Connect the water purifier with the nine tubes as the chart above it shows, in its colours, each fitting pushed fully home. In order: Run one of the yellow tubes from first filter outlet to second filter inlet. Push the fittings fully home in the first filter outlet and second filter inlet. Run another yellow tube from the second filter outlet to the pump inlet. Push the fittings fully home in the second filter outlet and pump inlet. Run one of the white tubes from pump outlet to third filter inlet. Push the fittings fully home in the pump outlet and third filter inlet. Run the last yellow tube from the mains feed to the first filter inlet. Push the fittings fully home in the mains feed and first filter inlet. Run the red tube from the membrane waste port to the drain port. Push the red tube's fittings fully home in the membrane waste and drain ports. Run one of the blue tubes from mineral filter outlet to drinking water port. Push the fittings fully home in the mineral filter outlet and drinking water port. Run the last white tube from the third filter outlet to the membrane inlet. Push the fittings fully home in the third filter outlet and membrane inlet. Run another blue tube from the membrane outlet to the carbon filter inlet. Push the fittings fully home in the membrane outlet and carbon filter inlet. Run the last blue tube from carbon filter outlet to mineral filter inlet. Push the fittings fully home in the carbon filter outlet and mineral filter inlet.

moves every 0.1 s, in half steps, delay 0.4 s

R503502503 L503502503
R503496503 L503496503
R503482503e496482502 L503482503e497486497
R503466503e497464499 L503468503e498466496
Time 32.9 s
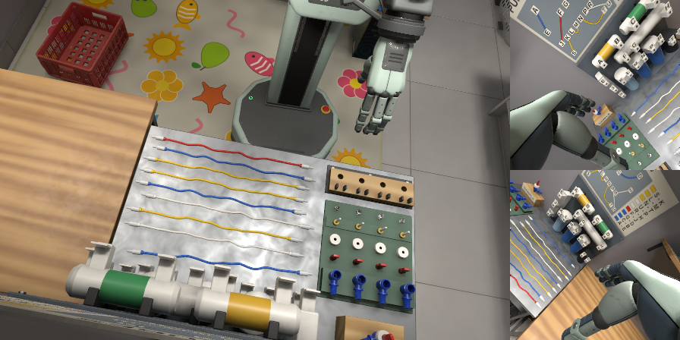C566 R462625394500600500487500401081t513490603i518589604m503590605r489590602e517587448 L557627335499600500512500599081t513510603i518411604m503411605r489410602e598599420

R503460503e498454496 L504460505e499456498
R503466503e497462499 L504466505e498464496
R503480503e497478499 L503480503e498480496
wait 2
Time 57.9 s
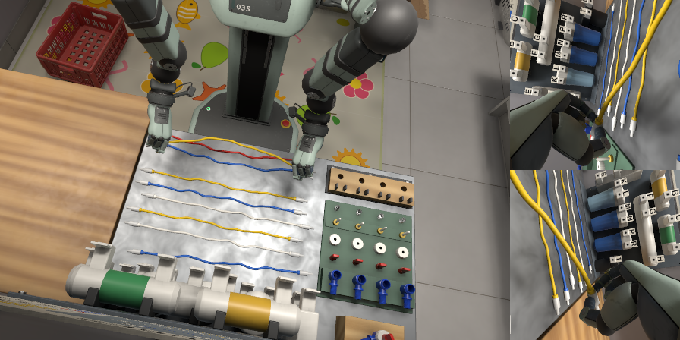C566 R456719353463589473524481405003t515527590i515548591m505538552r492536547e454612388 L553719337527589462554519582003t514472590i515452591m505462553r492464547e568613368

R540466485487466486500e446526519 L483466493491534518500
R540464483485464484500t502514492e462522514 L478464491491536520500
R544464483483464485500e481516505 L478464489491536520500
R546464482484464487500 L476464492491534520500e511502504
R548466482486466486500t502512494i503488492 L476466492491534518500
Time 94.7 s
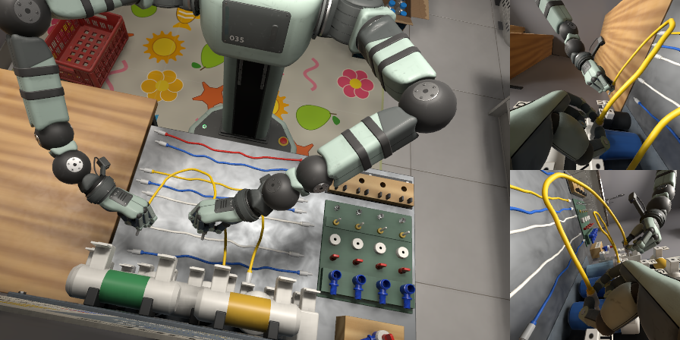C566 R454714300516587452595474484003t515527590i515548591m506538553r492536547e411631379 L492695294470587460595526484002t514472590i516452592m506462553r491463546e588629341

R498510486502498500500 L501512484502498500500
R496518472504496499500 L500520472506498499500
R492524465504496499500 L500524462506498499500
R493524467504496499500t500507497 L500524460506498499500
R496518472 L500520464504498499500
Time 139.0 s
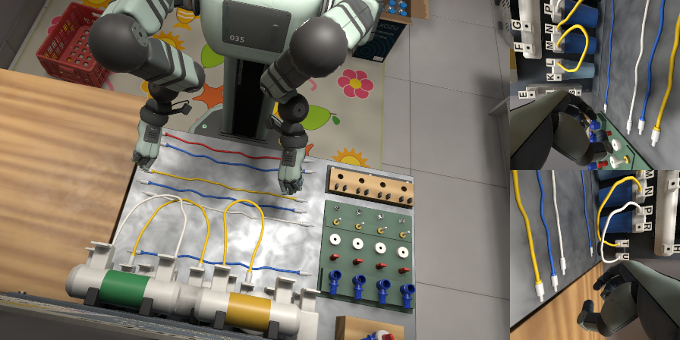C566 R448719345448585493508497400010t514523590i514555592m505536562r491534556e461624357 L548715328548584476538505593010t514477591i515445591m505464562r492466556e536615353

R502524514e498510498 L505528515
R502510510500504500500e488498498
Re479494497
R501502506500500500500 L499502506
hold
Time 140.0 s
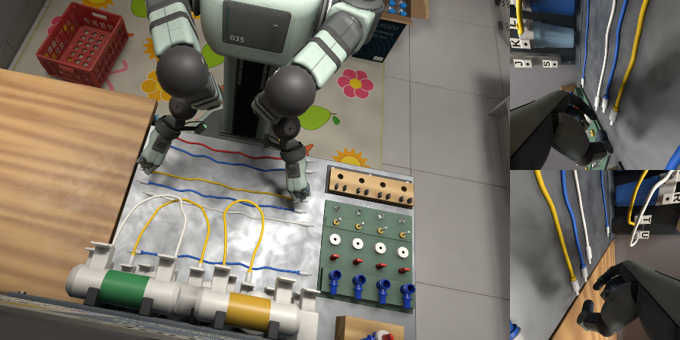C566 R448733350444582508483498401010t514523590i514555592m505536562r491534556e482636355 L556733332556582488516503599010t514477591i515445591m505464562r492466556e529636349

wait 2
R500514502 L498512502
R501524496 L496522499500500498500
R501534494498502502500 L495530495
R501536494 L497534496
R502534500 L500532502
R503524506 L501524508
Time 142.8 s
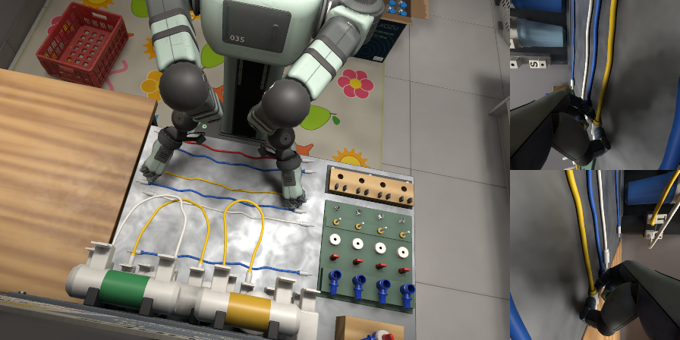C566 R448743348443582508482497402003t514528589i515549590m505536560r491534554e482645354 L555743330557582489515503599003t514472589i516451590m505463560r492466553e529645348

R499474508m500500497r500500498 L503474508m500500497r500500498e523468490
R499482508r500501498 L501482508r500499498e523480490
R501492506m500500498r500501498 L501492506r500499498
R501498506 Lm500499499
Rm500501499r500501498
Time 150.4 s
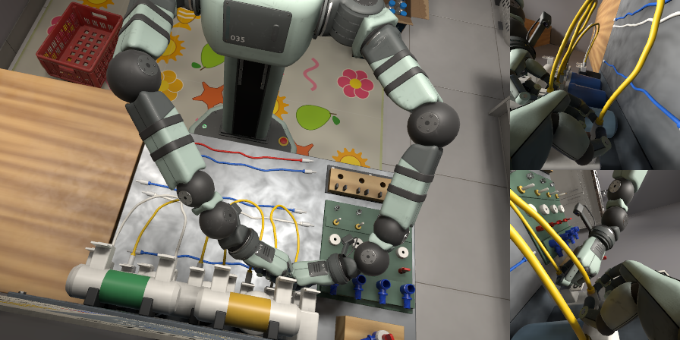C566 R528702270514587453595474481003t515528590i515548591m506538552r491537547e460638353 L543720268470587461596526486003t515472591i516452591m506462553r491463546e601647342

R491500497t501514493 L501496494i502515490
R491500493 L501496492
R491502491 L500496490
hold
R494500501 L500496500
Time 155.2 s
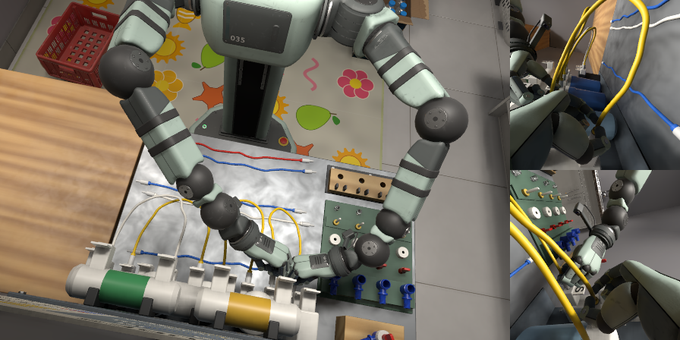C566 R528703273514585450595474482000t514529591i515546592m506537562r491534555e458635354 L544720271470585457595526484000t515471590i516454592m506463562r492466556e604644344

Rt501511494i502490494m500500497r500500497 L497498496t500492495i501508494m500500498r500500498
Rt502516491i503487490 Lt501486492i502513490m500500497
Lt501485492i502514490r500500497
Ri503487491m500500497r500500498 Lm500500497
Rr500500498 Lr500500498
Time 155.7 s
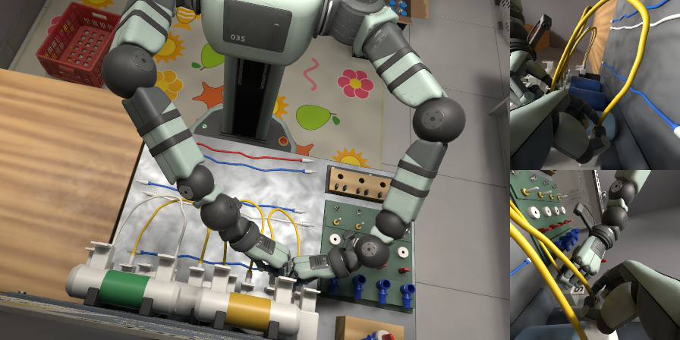C566 R528702273515585450595474483000t515529591i516544592m506537562r491534555e459636354 L544720271470585457595526484000t515471591i516455593m506463562r492466556e603645343

Rm500500497r500500498 Lm500500497r500500498
Rm500500497r500500498 Lr500500498
R493500495r500500498 L497496496m500500497r500500498
R495500493m500500498r500501498 L497496492r500500498
R492500489m500500498r500501498 L496496488m500500498r500499498
R492502487t501515492 L497496484498500500500m500499498r500499498
R489502483m500501499r500501499 L495496483
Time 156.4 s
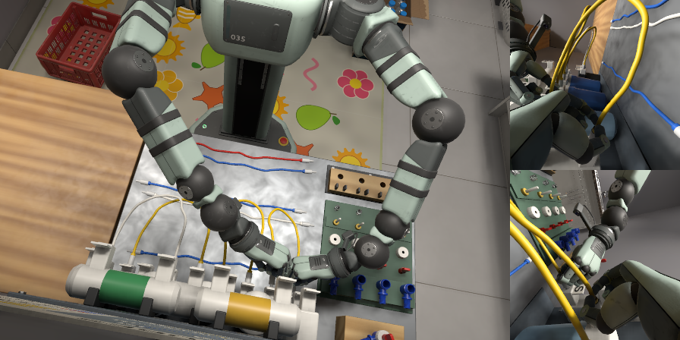C566 R528703272515585450595474483000t515529590i516544591m506537556r491534550e459636354 L543720271470585457595526484000t515470590i516456591m506463556r492466551e603645343

R487502480r500501499 L495496479r500499499
R486502478r500501499 L495496479r500499499
L495494479
L495494479
R485500480
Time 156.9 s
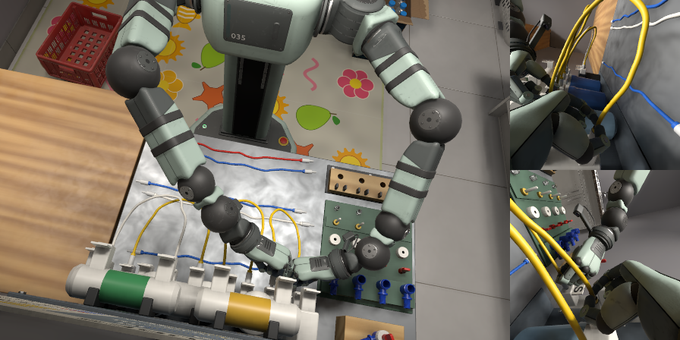C566 R529703272515586450595474483000t515529590i516544591m506537553r491535548e460638353 L544720270470585458595526484000t515470590i516456591m506462553r492465548e601647343

L498496486i502513492
hold
hold
hold
R491500497 L499496494
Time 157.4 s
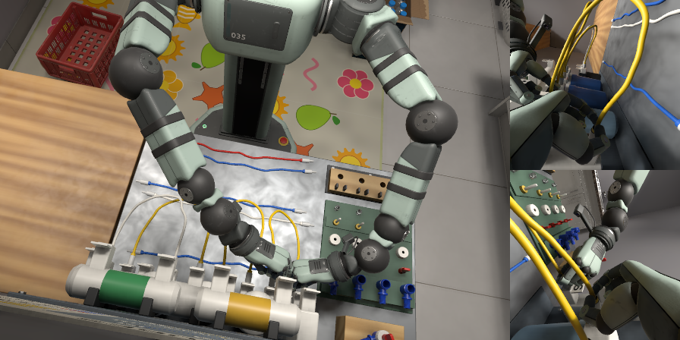C566 R528703271515585450595474483000t516529590i516543591m506538553r491536547e461639353 L543720269469585458595526484000t515470590i516456591m506462553r492464547e600648342

R493500507 L501496504
R496500515e500518500 L500496514
R497498521e502518498 L501498520
R499498520e508522497 L501498518
Rt501512495i502491495e514526496 L501498516t501487494i502512493
Rt501513493i502489493 Lt501486493i502513492
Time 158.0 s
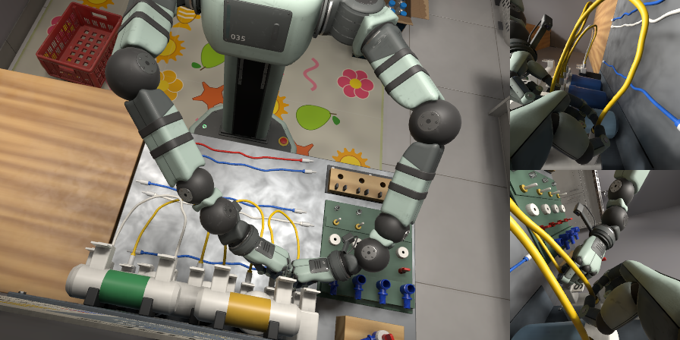C566 R528703271515585450595474483000t515529590i516544591m506538553r491536547e460638353 L543720269470585457595526484000t515470590i516456591m506462553r492464547e601647342

Rt501514493i502488492 Lt502486492i503514491
Rt502516491i503486490
R500500514 Li503514490
R500500514 Lt502485491
hold
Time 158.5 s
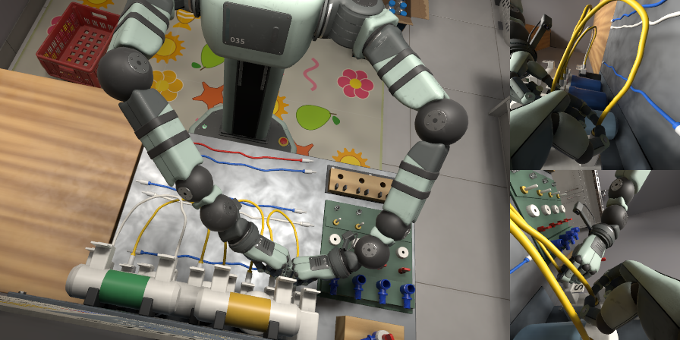C566 R528703272514585450595474482000t515529591i516544592m506538553r491536547e457636354 L543720270470585456595526484000t515470591i516456592m506462553r492464547e604644343

hold
Rt501513492i502489492m500499501r500500501 Lt501488493i502511492m500500501
Rt500505496i500498496m500499504r500499504 Lt501496496i501502496m500501504r500501504
Rt500496499i499508499m500499507r500500506 Lt500504499i499492499m500501508r500502507
Rt500493500i499511500m499501506r500498507 Lt499507500i498489500m500501507r500500506
Rt500492500i498511500m499500506 Lt500507500i498489500m500500505r500501505
Rt500495500i499505500m500499503 Li499495500m500500503
Rt500499500i500501500m500499502r500500501 Li500499500
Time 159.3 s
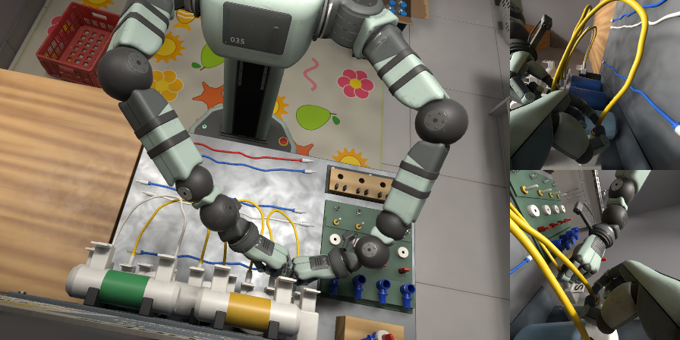C566 R528703272514585450595474482000t514530591i516546591m506537555r491535549e457636354 L544720270470585456595526484000t515470590i516455591m506463555r492465549e604644344

Lt500500501
R496494511 L499492508
R495482521 L505482517500498498500e495512497
R490468540500508502500 L511470529500490498500
R485462561501516504500 L515462542499480496500
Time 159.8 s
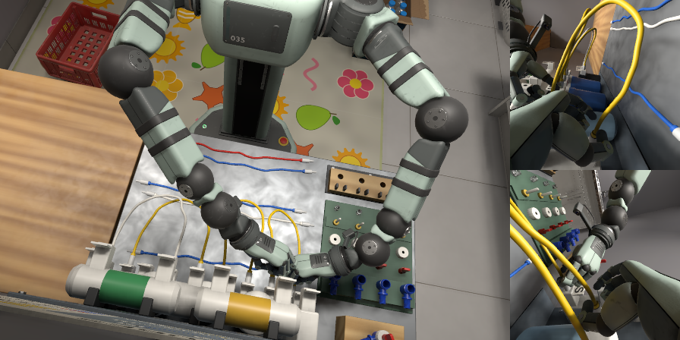C566 R528703273514585450595474482011t515523590i515556591m505536562r491534555e457636354 L544720271470585457595526484011t514477590i514444591m506463562r492466556e604644344

R480464580501524504500 L514464552499472494500
R474474591503530506500e475462518 L511474555501466494500
R469486596505536505500 L507486556503464493500
R465494595505538505500 L505492554503464491500
R460498591503540508500 L505494554501464492500
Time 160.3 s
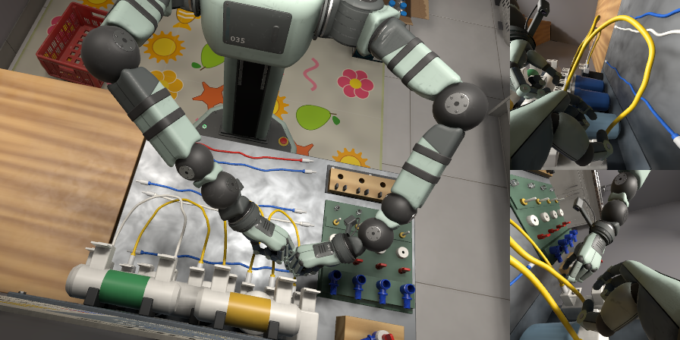C566 R527697280510586449594475477010t515523590i515556591m505536562r491534555e453627356 L546715276474585455596525491010t514477591i515444591m506463563r492466556e610638348

R455504588505540507500 L505494554501464494500
R447510584505538507500 L505494556501462494500
R435516575505538507500 L505496554501462492500
R428522566505540507500 L503498554501464492500
R424528559505540507500 L503498554501464492500
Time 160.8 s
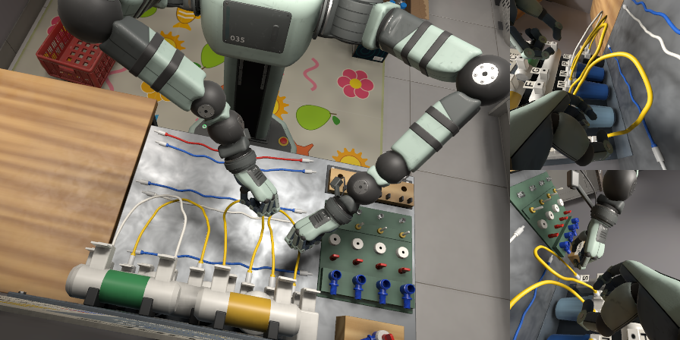C566 R517693306489587452581480445010t515523590i515556591m505536562r491534555e448613364 L548711290496587450595519526010t514477591i515444591m506463563r492466556e619630357

R419530553506540509500e531506491 L505500554501462492500e448476466
R417534548506540509500e526516486 L506502552501464492500
R420534541505540507500e520520483 L506506552501466494500
R425534536505536507500e513524482 L502508550503468493500e376466445
R428532534503534506500e516518487 L500512549503470493500e347472444
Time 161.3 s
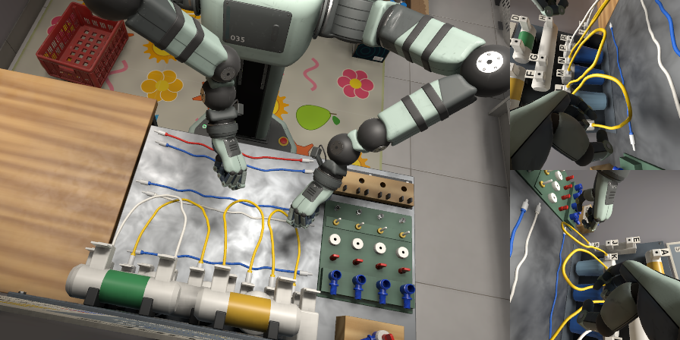C566 R501696321472587461562485423010t515523590i515556591m505536562r491534555e457604368 L550710303516587453583514553010t514477591i515444591m506463563r492466556e618625358

R428534532503534506500e518518489 L499516547503468493500e328488451
R430534529503534506500 L503522544503468493500
R428538532503534506500 L505530542501464492500
R422544533503536508500e496538476 L508538537500462490500e351538495
R420550533503540508500e502544473 L505546534500460490500e379544505
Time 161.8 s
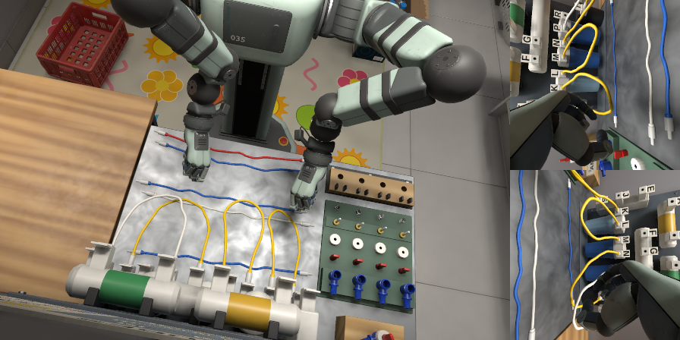C566 R478705331455586477532492406010t515523590i515556591m505536562r491534555e468605366 L552712316534587463563508577010t514477591i515444591m506463563r492466556e592615347

R428556532503540506500 L504548528501460492500e414546510
R445568533503536506500 L504552524499462492500e438548506
R461580533503532506500 L503556518499464494500e465552497
R478576528503524506500 L503554516499472494500
R493560521501512504500 L503544516501480496500
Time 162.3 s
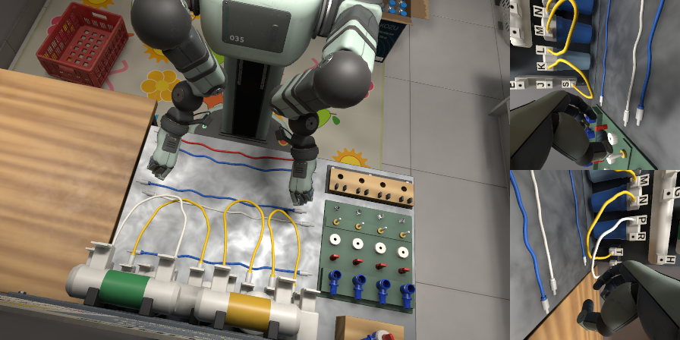C566 R457716338446584496500495400010t515523590i515556591m505536562r491534555e475613363 L554720324549584477536504593010t514477591i515444591m506463563r492466556e548620345

R503536516 L502530514
R504514512500502500500 L502512510500496500500
hold
hold
L501502506
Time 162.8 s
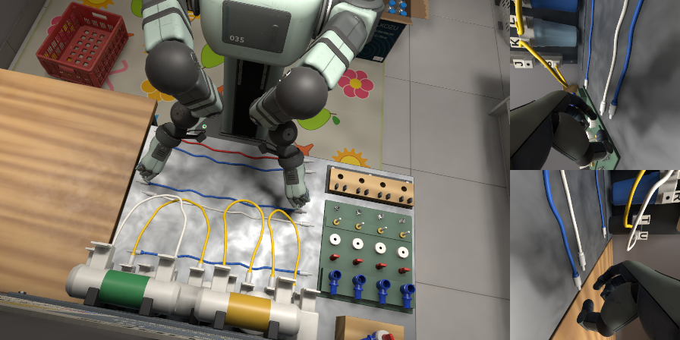C566 R449732344443582509480497402010t515523590i515556591m505536562r491534555e478632355 L554732327557582490513503599010t514477591i515444591m506463563r492466556e534633347

B494500500
B481500500
B465501500
B453501500
B445501500
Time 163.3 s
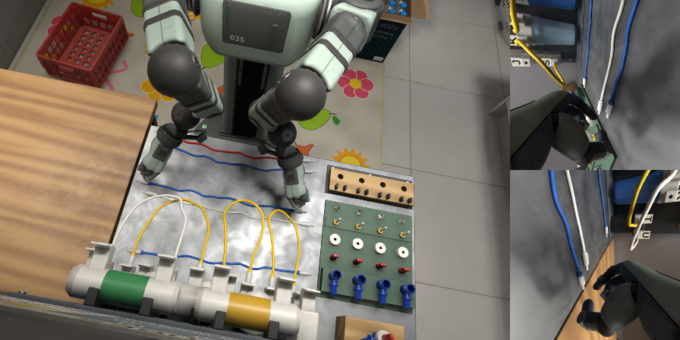C566 R449734345443582510479497402010t515523590i515556591m505536562r491534555e478634355 L555733327557582491511503599010t514477591i515444591m506463563r492466556e534635347

B445501499
B450501499
B462501500
R500514488502500500500 B473501500
R499514482
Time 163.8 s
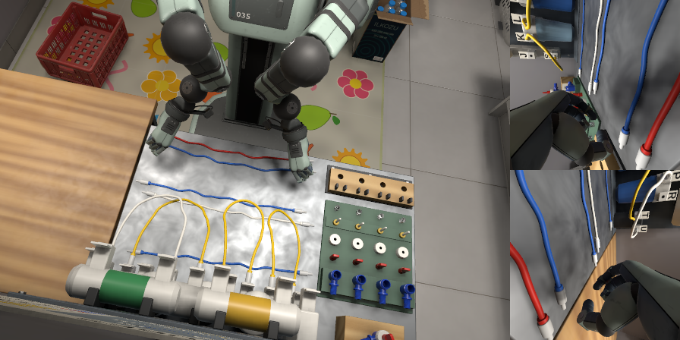C566 R453733367443582510479497402010t515523590i515556591m505536562r491534555e482634373 L559733350557582491511503599010t514477591i515444591m506463563r492466556e537635365

R497512480 L497510482
hold
hold
hold
L502498510
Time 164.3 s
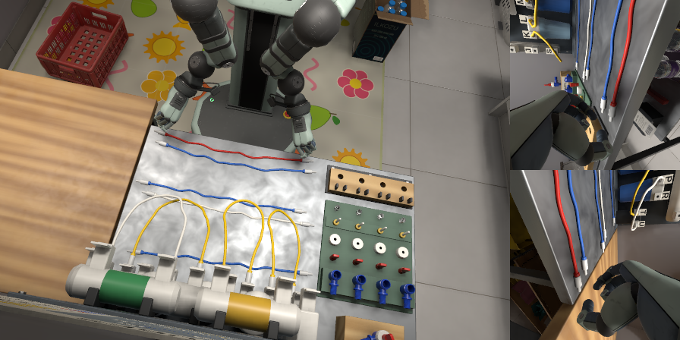C566 R456733381443582509479496402010t515523590i515556591m505536562r491534555e483635390 L561733364557582491511503599010t514477591i515444591m506463563r492466556e542635381

hold
hold
hold
hold
R499510496 L500510498
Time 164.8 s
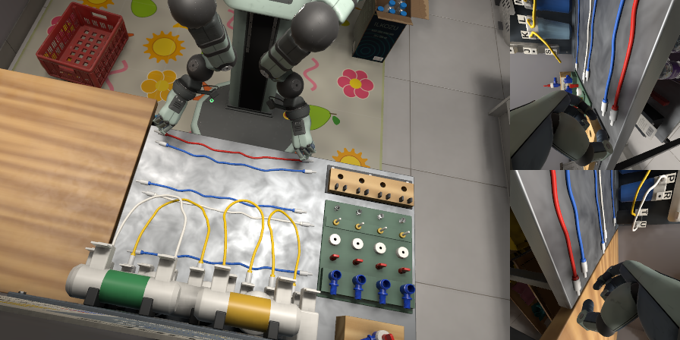C566 R455733380443582510479497402010t515523590i515556591m505536562r491534555e483635389 L561733363557582491511503599010t514477591i515444591m506463563r492466556e542635380

R496522490 L501522492
R496532488 L500532486
R496536490 L500534488
R500530498500502500500 L499530494
R501522506500504498500 L500524502500498500500
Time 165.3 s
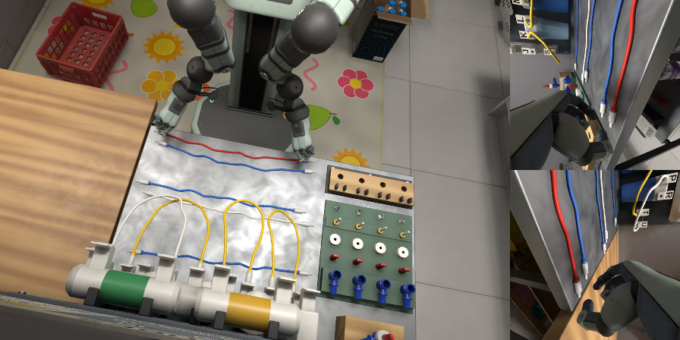C566 R455735379443582510479497402010t515523590i515556591m505536562r491534555e482635389 L561734362557582491511503599010t514477591i515444591m506463563r492466556e542636380

R501514508498504500500 L501516506
R501510508 L501512506
R501506506500502500500
hold
hold
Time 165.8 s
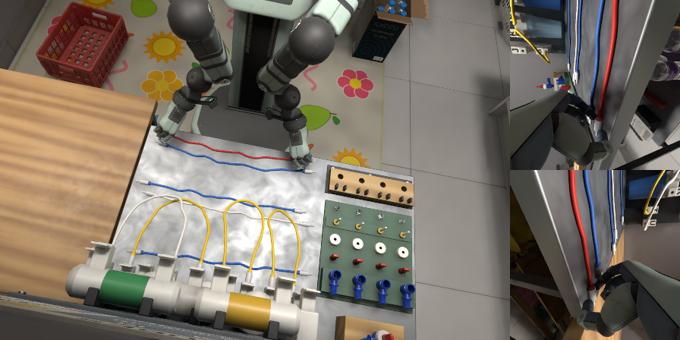C566 R454742378444582511477497403010t515523590i515556591m505536562r491534555e482642388 L561742360557582492510503599010t514477591i515444591m506463563r492466556e542642379

L500502502t501500499
hold
R502502500
R504504499
hold
hold
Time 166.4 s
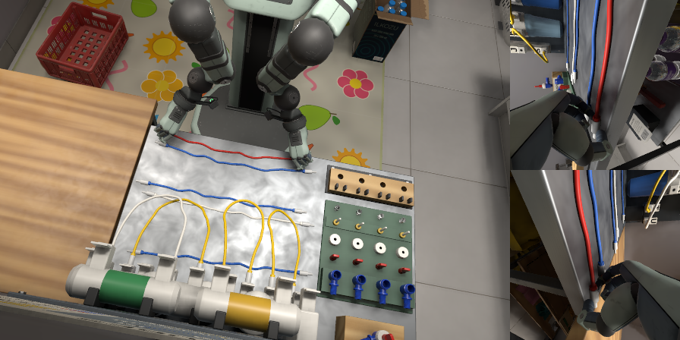C566 R454743379444582511476497403010t514524590i515556591m505536562r491534555e482643388 L561742360557582492510503599010t514477591i515444591m506463563r492466556e541644379

hold
R498504500t501503500i500497500 L500504500t500497500i500503500
R498506500t501505500i500495500 L500506500t500496500i501505500
Lt500496501
Ri501495500 Li500505501
Li500504501
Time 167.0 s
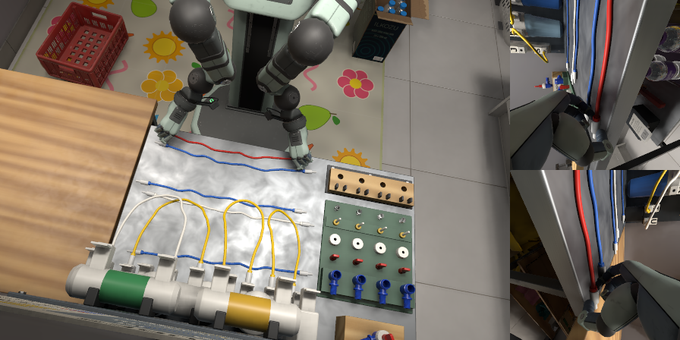C566 R455743378444582511476497403010t514523590i515556591m505536562r491534555e482643388 L561742360557582492510503599010t515477590i515444591m506463563r492466556e541644379

Rt500498500i500500501 Lt500502500i499500500
Rt501502498i501495498m500500499r500500499 Lt501497498i501505497m500500499r500500499
Rt502509496i502490495m500500497r500500497 Lt501490495i502510494m500500497r500500497
Rt502514493i503486492 Lt502486493i503514492
Ri502488493m500500497 Lm500500497
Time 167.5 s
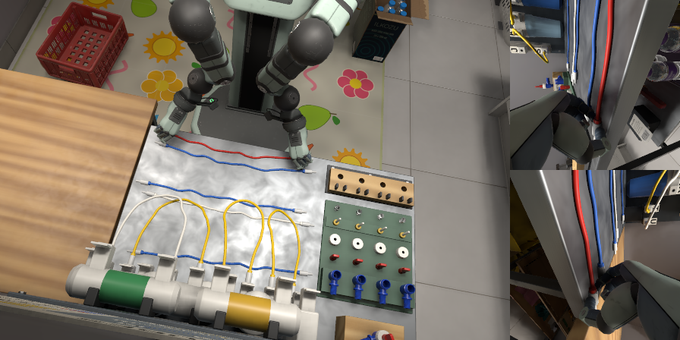C566 R454743378444582511476497403004t514528590i515551591m505536562r491534555e482643388 L561742360557582491510503599004t514473591i515450592m506463563r492466556e541644379

R501500504t502515493i503486493m500500497r500500498 L501500504t503485493i503514493m500500497r500500498
R501494504r500500498 L501492504r500500498
R500484502t502513494i502488494m500500497r500500498 L500484502t502487493i502512493m500500497r500500498
R500476502t501508496i502492496r500500498 L500478500t501491495i501508496r500500498
R500474502t501506497i501494497m500500498r500501498 L500474502t501493496i500506497m500500497r500500498
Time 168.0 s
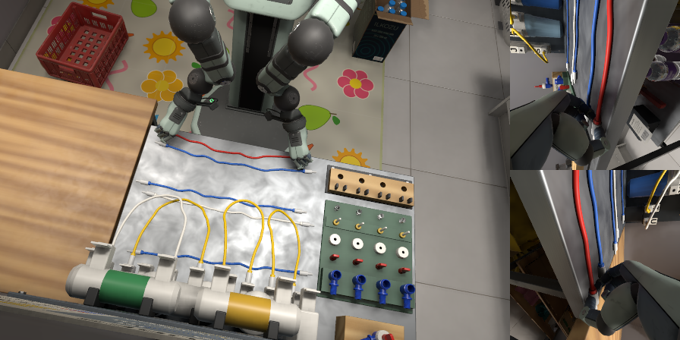C566 R454743378444582511476497403002t514528589i515549590m505536559r491534553e482643388 L561743360557582492510503599003t514472590i515451590m506463559r492466553e541644379

R500476502m500500498r500501498 L500476502r500499498
R500486502r500501498 L500486502m500500498r500499498
Rm500501498 Lm500499498
L500500502
Lr500499499
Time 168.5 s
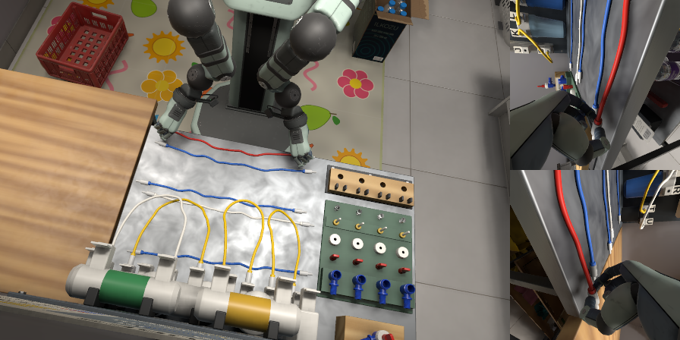C566 R455739378444582511476497403002t515529590i516549591m505536556r491534550e482639389 L561739360557582492510503599002t514472590i516452591m506463556r492466550e542639379

R500500502500498500500 L500500502
R500490502500492500500 L500492502498506502500
R502478502498486498500 L498480502498514502500
R506462499497476494500 L498462500499524504500
R510448496497468492500 L498450498499532506500
R517440491497462494500 L499446494499538508500
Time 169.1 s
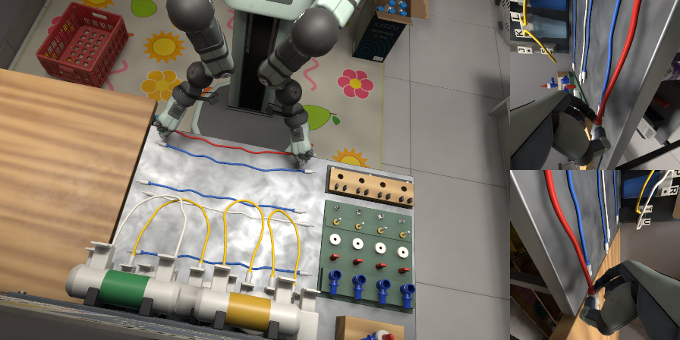C566 R455736378444582511476497403003t515528590i515549591m505537553r491535548e482637389 L561736360557582492510503599003t514472590i515452591m506462553r492464547e542637380

R524440486497462494500e453424524 L502448489501538508500e578428495
R529442479497460492500e430420532 L504450485501538508500
R531446477497462492500e409422541 L501456484499538508500r500499500
R533448478497464492500e401430549 L500460486499536506500e648432514
R533450480497466494500t501507497r500501499e391444554 L498462486499532506500e651438530
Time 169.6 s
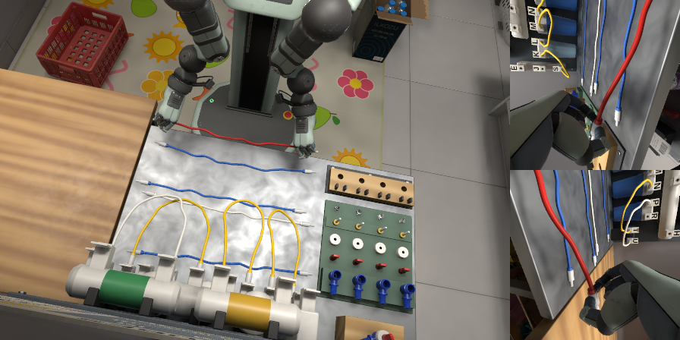C566 R457725376446584497499496400003t515528590i515549591m505537553r491535548e479625392 L560726359550584479533505594003t514472590i515452591m506462552r492464547e547626380

R533452480497466494500t501509496i502492496e386460559 L496462487499532506500t501491496i501508496e653454542
R537452476497466494500t501510495i502491495e381474566 L493462485499534506500t502489495i502509495e662480549
R540448473497464492500t501513493i502489493e389486567 L491460481501536508500t502487493i503511493e652500552
R544444471497462492500t502514492i502487492e405494564 L491460479501538508500t502486493i503513492
R547440468497460492500e424500557 L490458477499540508500t502485492i503513491
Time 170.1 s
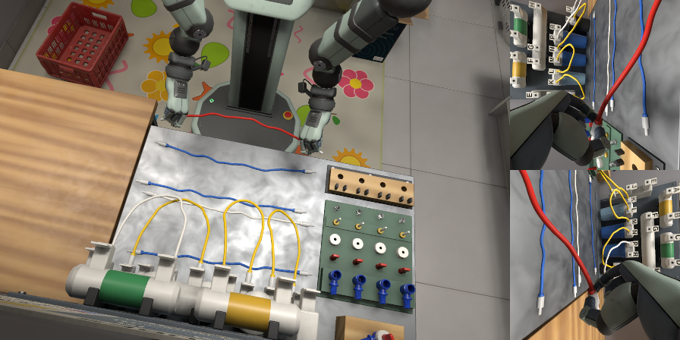C566 R465711369455587478532492405002t515528590i515549591m505537553r491536547e458607402 L560714353535587465561507579003t514472590i515452591m506462552r492463547e579609382

R549442468497460494500t503512494i501488493 L488460478499540508500t502484492i503515491
R549442468495460495500t503514493i503487492 L486462478499540508500
R551444467497460492500t503513493 L488464478499540506500
R555444465497460492500t502510495i502490495 L486464478499540506500
R557444464497460492500t502512494i502489494 L486464478499538508500
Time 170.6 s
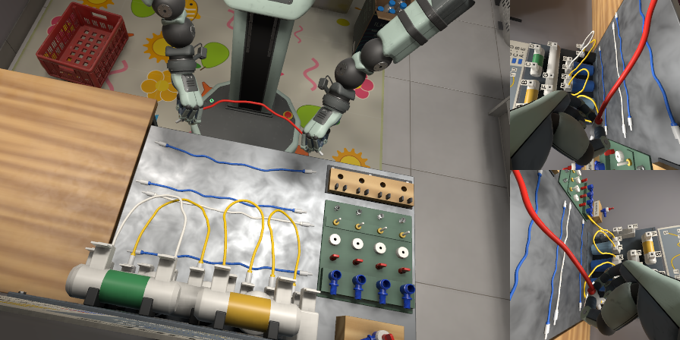C566 R476696361471588464560487421002t514529589i515549591m505537553r491536547e433603417 L557703348517588456583512555002t515472590i515452591m506462552r492463547e614608395

R559444464497460492500t502513493i503487492 L484466476499538508500
R563446461497460492500t502514492 L484470474501538508500
R566452457497462492500t502512493i501488492 L485474472501538508500
R570460454497462494500t503514493i503487492 L488482465499538508500t502486493i502513492
R568476446497468494500 L495498458499532506500t503485492i503515491
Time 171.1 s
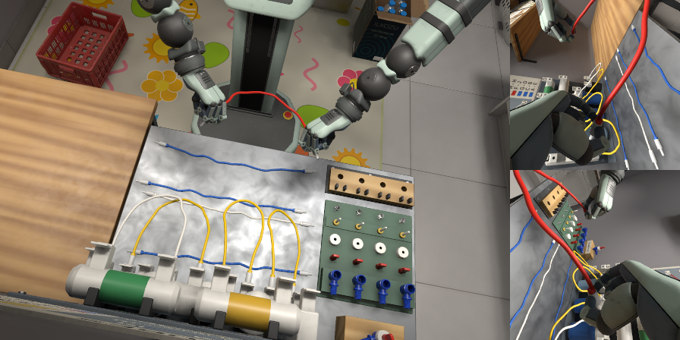C566 R491681351491588454583481447002t515529590i516549591m505537553r491536547e428603422 L553692341494588453596519522002t514471590i516452592m506462552r492463547e622609401

R558502436497478494500 L505518444501522504500
R540526435499488496500 L510532438500512502500
R517532445 L505536446i503515490
R502526465 L498526466
R496514488 L496512488i503514491
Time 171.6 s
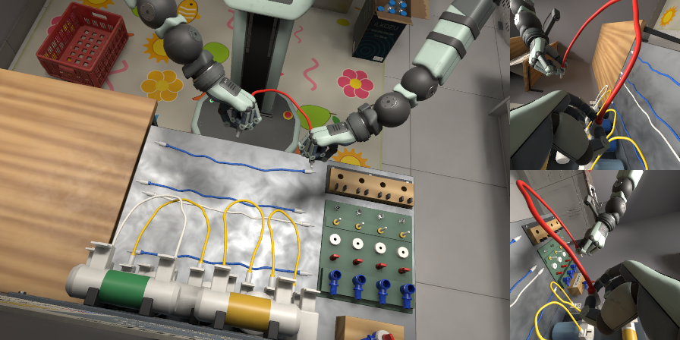C566 R509669338512587452594475479002t515529590i515549591m505537553r491536547e436605413 L549686332473587458596525490002t514471590i516452592m506462552r492463547e620613396

Rt502513493 Lt502490495i502510494r500500499
R499500504t502508496i502492496 Lt502493497i501507496
Rt501505497i501495497
hold
hold
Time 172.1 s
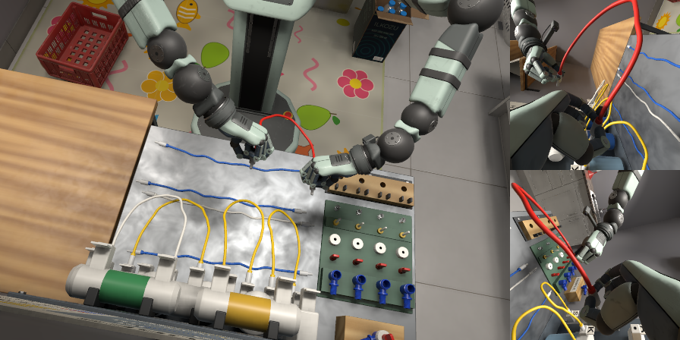C566 R514675325516587453595474484002t515529590i515549591m505537553r491536547e443612403 L551693320470587460595526485002t514471590i516452592m506462552r492463547e615621387

Rt501506498 L498502500
R496500503 L498502500
hold
hold
hold
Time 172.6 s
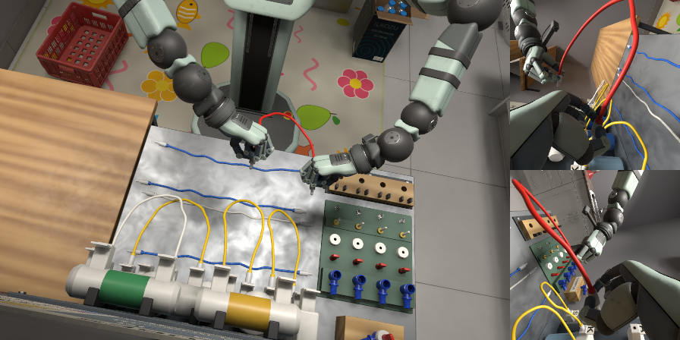C566 R514675325516587452595474484003t515528589i515549591m505537553r491536547e443613403 L551693320470587460595526485002t515472590i516452592m506462552r492463546e615621387

B502500500
B508500500
B519500500
B530500500
B539499500
B544499500
